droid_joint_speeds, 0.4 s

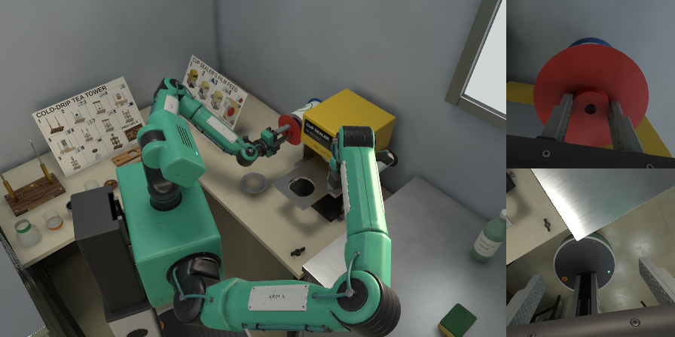R joints 132 36 -100 104 -54 97 -113, 481 -140 1274, 0 0 -100, 0 -100 0, 110. L joints 73 75 -109 119 -33 -73 30, 603 466 984, 94 35 0, -1 0 100, 41. Torso joints 646. Base. Camera 12 -756 2152, 24 66 -71, 94 -35 0

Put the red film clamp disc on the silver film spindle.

[0.00, 0.00, 0.00, 0.00, 0.00, 0.00, 0.00, 0.00, 0.01, -0.07, 0.06, -0.18, 0.05, 0.12, 0.02, 0.71, 0.000, 0.000, 0.000, 0.000]
